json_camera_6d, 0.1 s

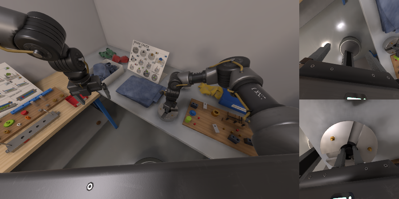R 140 79 762, 0 60 80, 57 -66 49, 23. L -261 -1 486, 0 60 80, 96 -22 16, 110. Base. Camera 710, 0 -60 -80
{"right": {"position": [0.140, 0.079, 0.762], "rotation": [-0.822, -0.453, 0.344, 0.569, -0.659, 0.492], "gripper": 0.023}, "left": {"position": [-0.261, -0.001, 0.486], "rotation": [-0.273, -0.770, 0.576, 0.962, -0.222, 0.160], "gripper": 0.110}, "base": [0.000, 0.000, 0.000]}

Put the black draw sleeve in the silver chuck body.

{"right": {"position": [0.140, 0.082, 0.765], "rotation": [-0.822, -0.454, 0.344, 0.569, -0.659, 0.492], "gripper": 0.000}, "left": {"position": [-0.260, -0.001, 0.486], "rotation": [-0.273, -0.770, 0.576, 0.962, -0.222, 0.160], "gripper": 0.110}, "base": [0.000, 0.000, 0.000]}
